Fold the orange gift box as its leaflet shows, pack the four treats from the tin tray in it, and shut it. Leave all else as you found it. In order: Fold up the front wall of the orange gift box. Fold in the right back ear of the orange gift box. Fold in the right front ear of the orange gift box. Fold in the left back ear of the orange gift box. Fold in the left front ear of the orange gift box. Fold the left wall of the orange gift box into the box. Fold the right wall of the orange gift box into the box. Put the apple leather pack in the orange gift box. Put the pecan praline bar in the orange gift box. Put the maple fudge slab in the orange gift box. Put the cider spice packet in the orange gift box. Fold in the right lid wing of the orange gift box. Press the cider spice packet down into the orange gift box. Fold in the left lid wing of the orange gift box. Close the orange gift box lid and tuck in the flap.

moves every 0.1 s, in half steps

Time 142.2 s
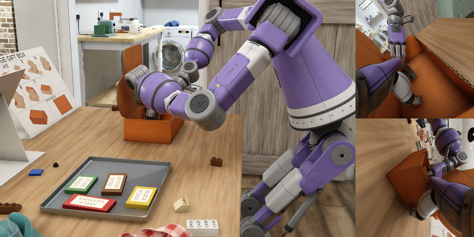C516 R479605635438578506480491403026t516532622i521574625m504572624r488570622e541521705 L475608598498600495479495402049t515485624i521421625m504421625r488422621e517571526

R500534504t500503500i500493499m501496500 Li500493501m500501500
R500538506502500500500t500503500i500494500m501496500
R499538508t500504500i500495500m500496500r500498500 Li501494501
Rt501505499i500495500
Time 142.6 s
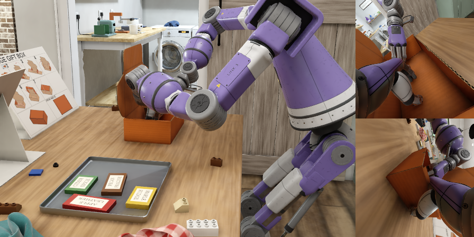C516 R480607635441581506478492403018t515534622i521566625m504566624r488568622e539519704 L476608598498600495479495402048t515485624i520421626m504422625r488422621e517571526

Rt501506499i500495499m500496500
R497528508t501506498i500495499r500498500 Li502495501
R496514506t501506498m500497499
R496502506t501506498i500496499m500497499
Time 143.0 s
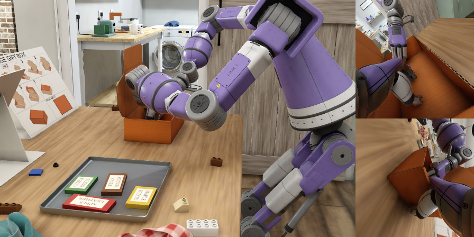C516 R480607635442581509477494403014t515536622i521564625m504564625r488566622e538518703 L475608598498600496479496402048t515485624i521421626m504422625r488422621e517571526

R496502504r500498500 Li501496500
R498502502t501505499
Rt500504499i500498500
Rt500503500i500499500m500499500r500499500 Li501498500
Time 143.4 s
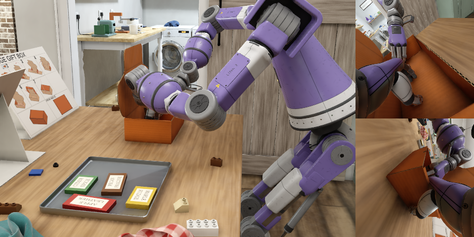C516 R479607636440580508478493403012t516535623i521562624m504563624r488564622e539518704 L475608598499600496479495402049t515485624i521419625m504422625r488422621e517571526

Rt499506499i500498500m500498500r500499500 Li500499501
Rt501519493i500491497m500495498r500497499
Rt503531484i499483493m500491496r500495498 Li500500501
Rt504534481i499482493m500490496r500495498
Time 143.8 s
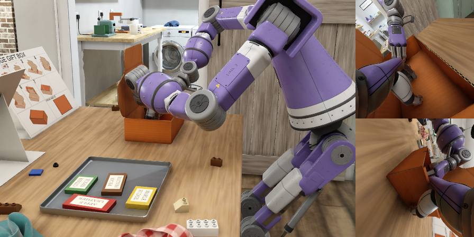C516 R479607636440580508478493403007t516537622i521559623m504560624r488561621e539519704 L475608598499600496479495402048t515485624i521420626m504422625r488422621e517571526

Rt504534481m501490497 Li500500501
Rt503534481 Li500501500
Ri500486494
Li500501500
Li500502501
Rt503534480
hold
